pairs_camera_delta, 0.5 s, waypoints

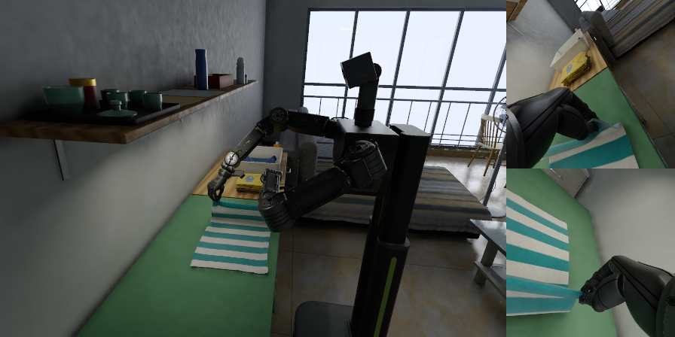R -172 148 1310, -12 92 38, -67 21 -71, 0, tips 13 26 105, 18 40 105, 4 36 104, -10 38 102, -23 40 92. L 76 168 1277, -2 94 35, 10 35 -93, 0, tips 10 -33 104, 18 -39 105, 2 -46 107, -12 -37 102, -23 -40 92. Base. Camera 1500, 2 -94 -35

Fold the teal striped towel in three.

R: position x=-12 y=+41 z=-42 rotation rx=+2.5 ry=+0.6 rz=+1.5 grip=+1 thumb thumb_x=+7 thumb_y=+46 thumb_z=-29 index index_x=-4 index_y=-25 index_z=-15 middle middle_x=+1 middle_y=-10 middle_z=-6 ring ring_x=+0 ring_y=+0 ring_z=+0 little little_x=+0 little_y=+0 little_z=+0 | L: position x=-9 y=+42 z=-42 rotation rx=+1.5 ry=+0.0 rz=+0.1 thumb thumb_x=+10 thumb_y=-41 thumb_z=-30 index index_x=-4 index_y=+24 index_z=-16 middle middle_x=+3 middle_y=+17 middle_z=-10 ring ring_x=+2 ring_y=+5 ring_z=-3 little little_x=+0 little_y=+0 little_z=+0 | base forward=+0 left=+0 turn_left=+0.0
